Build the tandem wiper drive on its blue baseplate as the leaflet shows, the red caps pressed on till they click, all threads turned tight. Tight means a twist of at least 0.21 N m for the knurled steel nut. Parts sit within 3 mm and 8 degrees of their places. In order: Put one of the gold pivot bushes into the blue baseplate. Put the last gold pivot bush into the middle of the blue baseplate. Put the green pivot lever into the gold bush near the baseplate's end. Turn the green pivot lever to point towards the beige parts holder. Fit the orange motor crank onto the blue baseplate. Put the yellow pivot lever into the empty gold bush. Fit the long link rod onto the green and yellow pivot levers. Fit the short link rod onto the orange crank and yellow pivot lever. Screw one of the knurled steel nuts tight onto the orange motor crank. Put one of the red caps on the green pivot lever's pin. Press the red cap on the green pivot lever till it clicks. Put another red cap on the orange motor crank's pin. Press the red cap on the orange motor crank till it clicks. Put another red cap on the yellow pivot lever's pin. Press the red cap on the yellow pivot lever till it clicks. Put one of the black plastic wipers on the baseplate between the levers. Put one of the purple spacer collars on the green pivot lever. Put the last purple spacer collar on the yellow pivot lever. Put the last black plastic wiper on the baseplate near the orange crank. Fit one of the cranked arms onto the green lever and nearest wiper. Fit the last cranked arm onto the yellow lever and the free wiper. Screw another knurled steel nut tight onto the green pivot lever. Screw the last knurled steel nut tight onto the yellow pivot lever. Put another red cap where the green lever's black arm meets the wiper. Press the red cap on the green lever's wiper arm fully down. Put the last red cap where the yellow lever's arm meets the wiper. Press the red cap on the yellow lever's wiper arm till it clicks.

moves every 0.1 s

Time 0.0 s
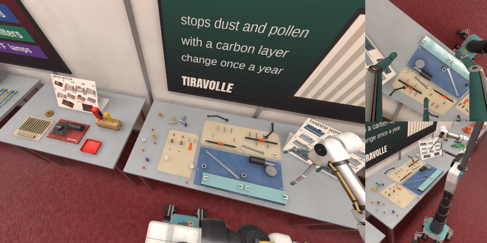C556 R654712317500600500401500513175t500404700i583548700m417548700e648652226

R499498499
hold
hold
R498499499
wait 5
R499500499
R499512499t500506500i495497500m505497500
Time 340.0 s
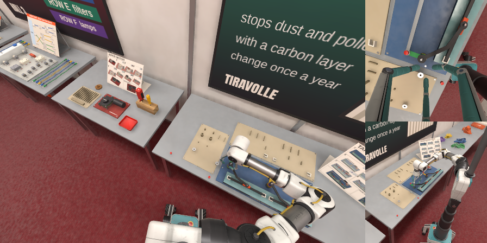C557 R577768345500600500439500420039t500474700i522513700m478513700e636686276

R460525524500490500500
R477536514
R490538504
R496532500
R499520499
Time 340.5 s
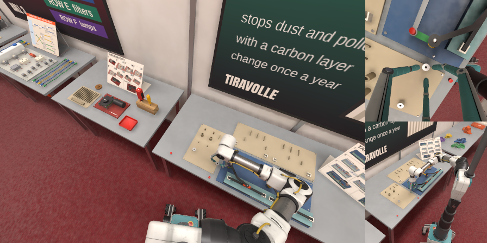C557 R567782351500600499447499415039t500474700i522513700m478513700e627695284

hold
hold
hold
hold
R498505499
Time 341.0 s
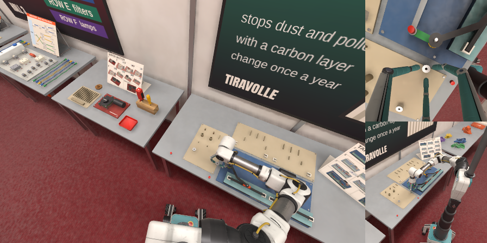C557 R567784351500600500447500415039t500474700i522513700m478513700e627696284

R497511499501500500500
R497515499
R498515500
R499514499
R499512499
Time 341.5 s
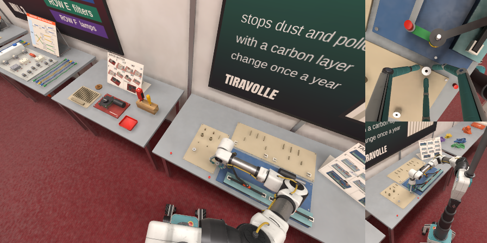C557 R566791351500600500447500415039t500474700i522513700m478513700e626699284

R499508499
hold
hold
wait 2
Rt500506500i495497500m505497500
hold
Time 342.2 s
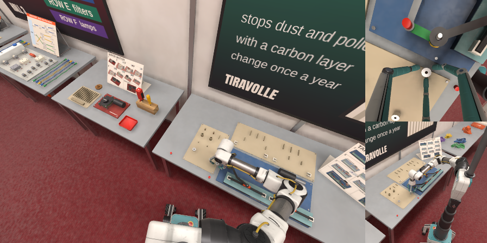C557 R566792351500600500447500415037t500475700i521512700m479512700e625700284

Rt500506500i495497500m505497500
Rt500506500i495497500m505497500
Rt500506500i495497500m505497500
Rt500502500i499500500m505497500
Rt500505498i494497498m505497498
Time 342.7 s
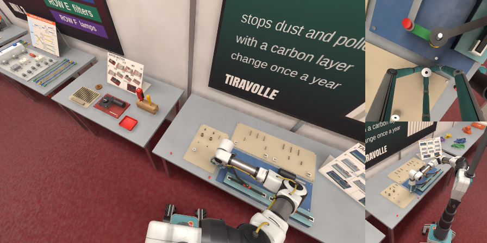C557 R566792351500600500447500415024t500482701i516510701m485509700e625700284

Rt500510496i488493495m511494495
Ri487492495m511494495
hold
Rm511494496
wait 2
R500488499
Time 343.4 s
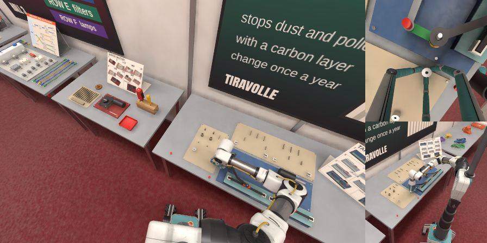C557 R566792351500600500447500415022t500484699i516510700m485508699e625700284

R502478498500498500500
R508469496500489500500
R514466493499477501500
R521463489499465502500
R526459488499458502500
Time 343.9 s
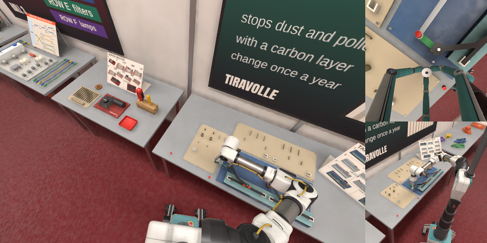C557 R572780349498600500472499404022t500484699i516510700m485508699e631693281

R529458486498455502500i487491495m512495496
R528459487498455502500t500509497i486490494m513494495
R525466489497458502500t500511497i484489494m515493495e516471486
R520475491498464501500t500512496i482489493m516492494
R513491493498476500500
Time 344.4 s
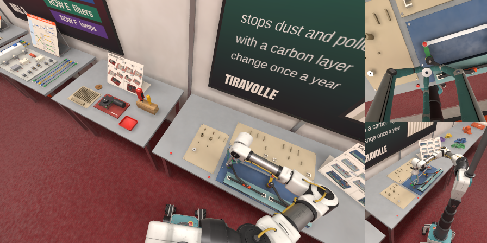C557 R582766344497600496531497405021t500484699i516509700m486508699e638680275

R507505495i483490493
R503509497499496500500
hold
hold
hold
hold
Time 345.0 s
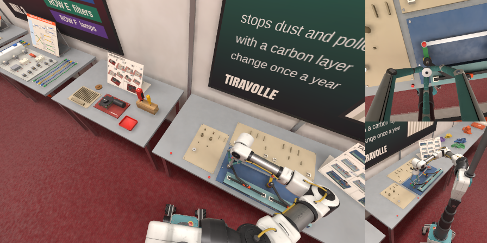C557 R584768343497600495537496407021t500484699i516509700m486509699e639680274

R500499500
R501500501501500499500
R502502502
R503503502501500498500
R503503503
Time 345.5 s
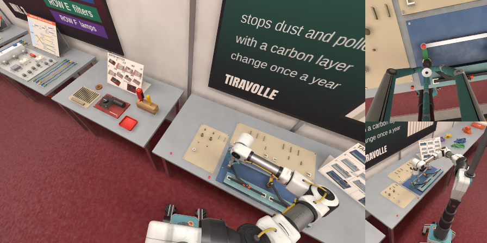C557 R585769344499600495537496407021t500484699i516509700m486509699e638681274

R503502503
R503502503501500499500
R503502502501500498500
R502503502
R501504501
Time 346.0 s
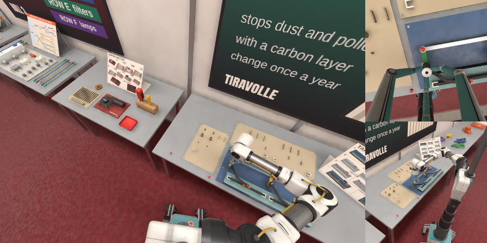C557 R587771346501600496537496407021t500484699i516509700m486509699e638681275

R500506500t500511497i482490493m517493494
R499506499
R498506499
R498505499
R499505499
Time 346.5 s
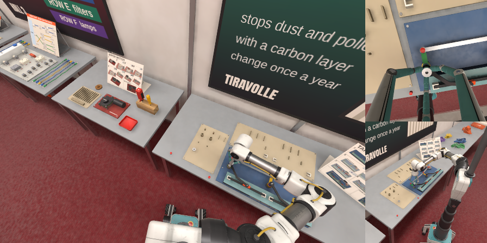C557 R587774346501600496537496407021t500484699i516509700m486509699e638682275

R499505499
R499504499
hold
R499500499
hold
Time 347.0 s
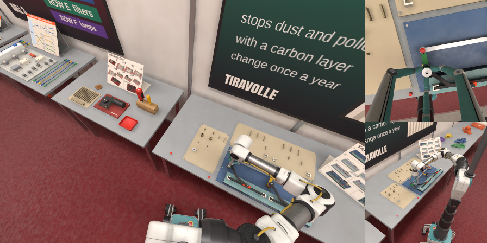C557 R587776346501600496537496407021t500484699i516509700m486509699e637683275

hold
R499500499500523499500
R500500499500546498500
R500500500499564498500
R500500500499570497500
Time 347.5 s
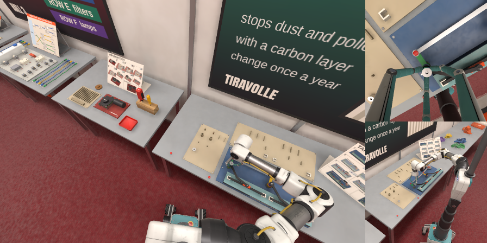C557 R587776346500600496487496401021t500484699i516509700m486509699e637685275

R500500500499571497500e499505499
R500500499499572497500
R501499499499572497500
R501499498499572498500
R500499498499571498500
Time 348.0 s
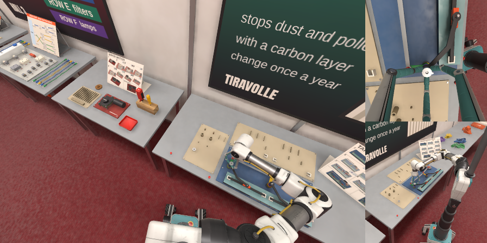C557 R587776346498600494408496461021t500484699i516509700m487510699e637687274

R500499498499571497500
R500499498498571497500e501504495
R499499498498572497500t501510497i480491492m515491494
R499499498499572498500
R499499498499572498500
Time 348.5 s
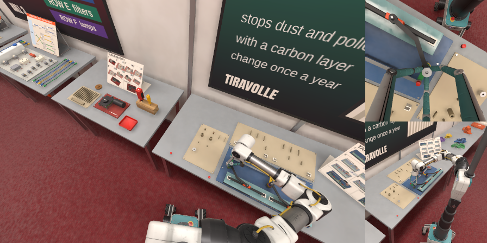C557 R587775345496600495420500560021t500484699i516509700m486509699e637689271

R499499498499572498500
R498499498499572498500
R498499499499571497500e499506494
R498499499499571497500
R498500499498571497500
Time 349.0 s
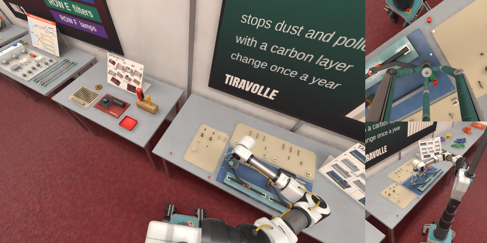C557 R587776345496600498511503599021t500484699i516509699m486509699e636693269

R498500499499572498500
R498500499499572498500
R498499499499572497500e498509496
R498499500499572497500
R498499500499572497500
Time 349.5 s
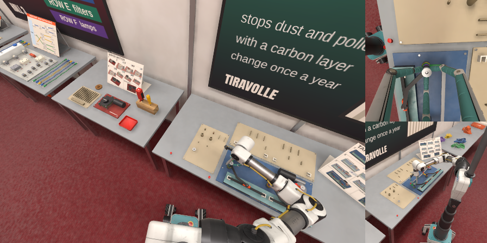C557 R587776346498600499592502540021t500484699i515509699m486508699e635697268

R498499500499572497500
R498499500499568497500
R499499500500548498500e496507499
R499499500500526499500
hold
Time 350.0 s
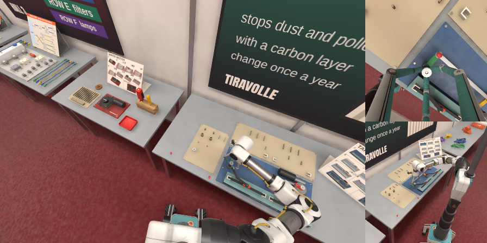C557 R587776346500600499595500468021t500484699i515509699m486508699e633701267

hold
hold
R499499499
Rt500505499i490495497m508497498
Rt500499500i500500501m500500501
Ri501500500m499500500
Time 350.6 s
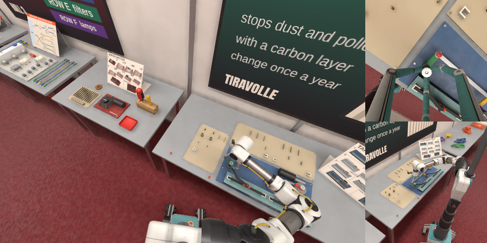C557 R587776346500600499595500468024t500482700i517510700m485509700e633701267

R499500499t500499500i501501500m499501500
Rt500498500i501501499m499501499
Rt500497500i502502500m498502500
Rt500496500i503502500m497502500
Ri502501500
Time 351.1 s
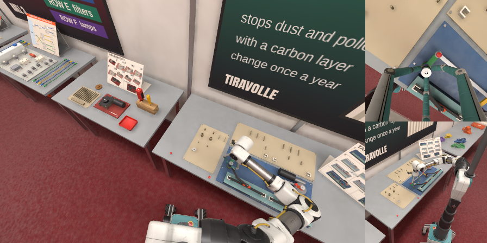C557 R587776346500600498595500468031t500478700i519512700m482511699e633701267

Rt500498500m498501500
hold
R499498499500488500500m499500500
R499496498500465500500
R499496497500444500500
R499497498500432500500
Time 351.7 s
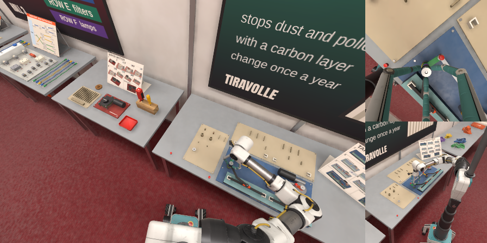C557 R587775345500600498600500499033t500477700i520512700m480511699e633700267

R498498498500429500500
R498498499500428500500e507485502
R499499499500428500500
R499499499500428500500
R499499499500428501500
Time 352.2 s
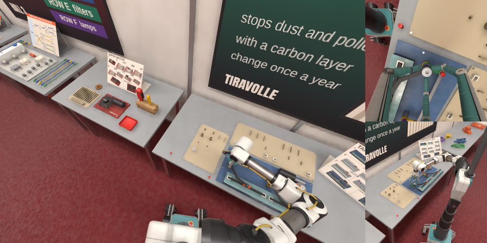C557 R587775345501600500552500586034t500477700i520512700m480511699e635695269

R499498499500428501500
R499498499500427500500
R499499499500427500500
R499499499500427500500e505487501
R499499499499428500500
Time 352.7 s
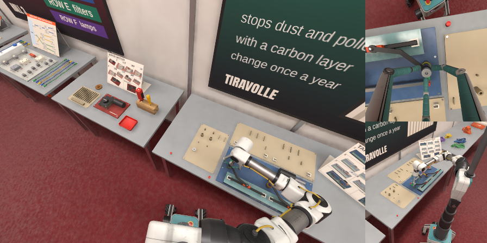C557 R587775345501600501451500587034t500477700i520512700m480511699e637691269

R499498499500428500500
R499498499500428500500
R499499499500428500500
R499499499500427500500
R499499499500427500500
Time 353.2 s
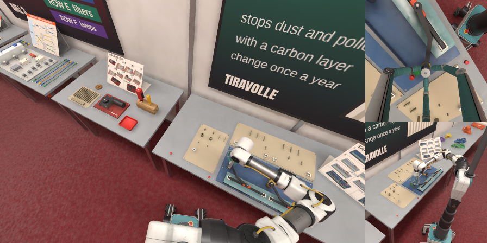C557 R587775345500600501400500500034t500477700i520512700m480511699e638687270

R499499499500427500500e502490503
R499498500500428500500
R499498500500428499500
R499498499500428499500
R499499499500428500500
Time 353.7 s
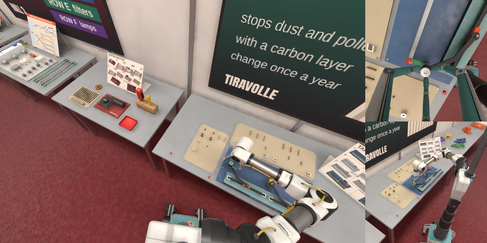C557 R587775345500600500450500413034t500477700i520512700m480511699e639683272

R498499499500427500500
R499499499500427500500
R498499499500440500500e502492502
R499499499500463500500
hold
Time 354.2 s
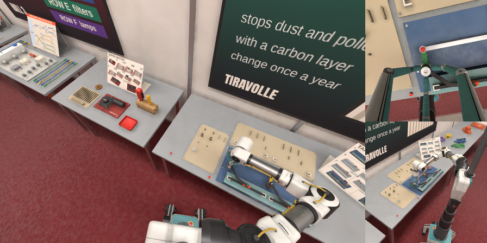C557 R587775345500600500539500408034t500477700i520512700m480511699e639681273

hold
hold
hold
Rt500503500i498498500m502499500
Rt500505500i496497500m504498500
Rt500505500i496497500
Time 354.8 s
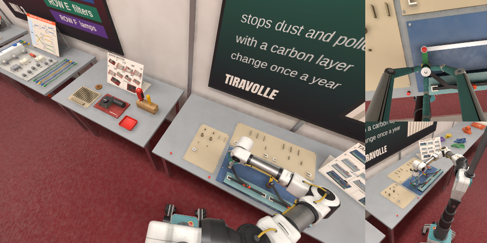C557 R587775345500600500543500410027t500480700i517510700m483510699e639680273

Rt500501500i495497500m504498500
Rt500499500i495497500m504498500
Ri499500500m504497500
Rt500506498i494497498m505497498
Rt500516495i483491493m516492494
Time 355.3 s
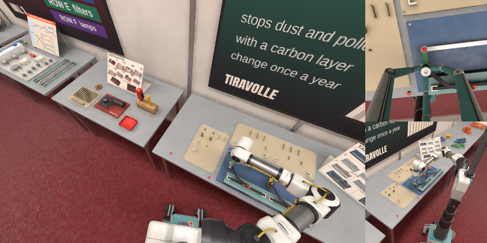C557 R587775345500600500543500410023t500480699i516509700m486508700e639680273

Rt500519493i478487490m520489491
Rt500517495
R499498499500503500500i478487491
R499498499500523500500
R499498499500546499500
